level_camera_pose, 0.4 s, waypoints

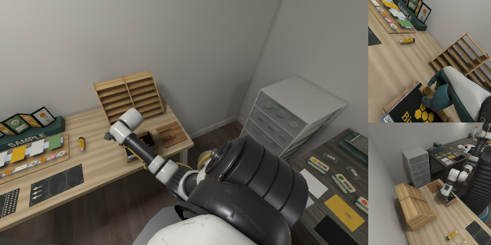R -285 631 466, 1 100 0, -73 1 68, 19, tips 15 23 124, 15 70 126, 6 44 73, -10 40 65, -22 39 59. Base. Head -55 48. Camera 710, 0 74 67, 100 0 0
R429658367501600500427501568019t500500500i500500500m500500500r500500500l500500500 B500500500 E500500

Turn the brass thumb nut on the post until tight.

R428658367501600500401501489018t500499500m500499501r500500501
